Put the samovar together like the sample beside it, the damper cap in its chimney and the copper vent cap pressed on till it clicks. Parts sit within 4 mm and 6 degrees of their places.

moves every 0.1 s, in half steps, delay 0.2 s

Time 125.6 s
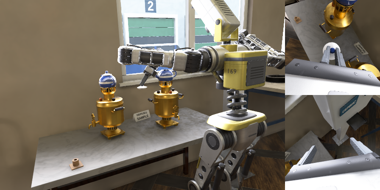C513 R674532624503583556600500494110e716532558 L498551550445582517530500595017e482505487

L564434553500534500500
L564440553500536500500
L564448553502536500500
L562456553502538500500
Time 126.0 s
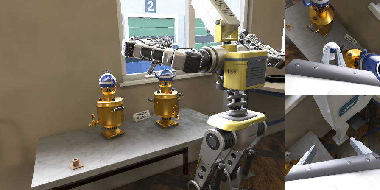C513 R674532624503583556600500494110e716532558 L512536562452582530553501585017e487497497

L562468553500538498500e525480534
L564478555500536498500e525484536
L567490558502536500500e527492543
L569502560502536500500e529500545
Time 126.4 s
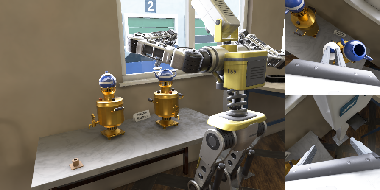C513 R674532624503583556600500494110e716532558 L525528574462582542575500566017e493493506

L560508554500532500500
L546510543500524500500
L530508529500514500500
L517506516500508500500
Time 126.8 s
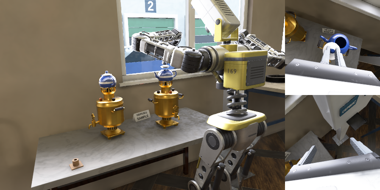C513 R674532624503583556600500494110e716532558 L539528586473582550589501546017e498493515

L508504508
L503502503502502498500
hold
L500500500500500500500
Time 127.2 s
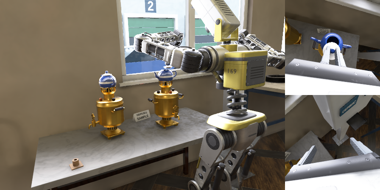C513 R674532624503583556600500494110e716532558 L542529590476582552591501541017e499494516

hold
hold
hold
L493502515
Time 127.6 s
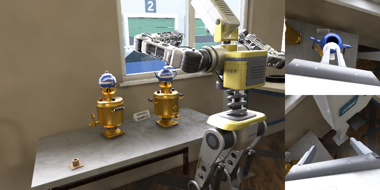C513 R674532624503583556600500494110e716532558 L543529590477582552591500541017e499494517

L485506531
L481510539
L482510535
L491514523
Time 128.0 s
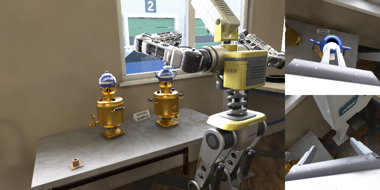C513 R674532624503583556600500494110e716532558 L540530594477582552591500541017e500495518

L495518511
L499516504
L500514500
hold
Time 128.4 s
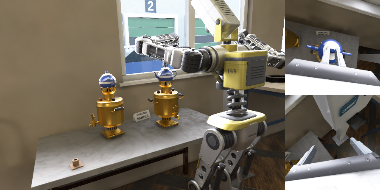C513 R674532624503583556600500494110e716532558 L538534598476582552591500541017e500497519

hold
L500502500498500500521
hold
L500502500
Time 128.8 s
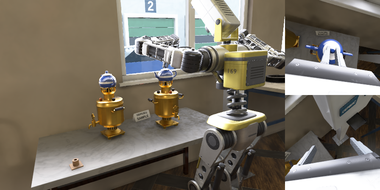C513 R674532624503583556600500494110e716532558 L538535598476582552591500541017e500498519

hold
L500496498
L505476489
L509452477
